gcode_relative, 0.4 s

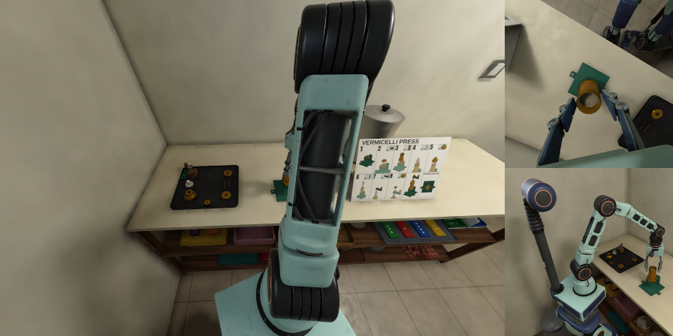R 418 -256 976, 1 -1 -100, -40 92 -1, 62. Base. Head -22 45. Camera -5 104 1498, 66 -27 -71, -38 -93 0

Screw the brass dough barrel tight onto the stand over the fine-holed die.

G91 G1 X-0.7 Y-0.1 Z0.0 A0.0 B0.0 C48.4 S61.8
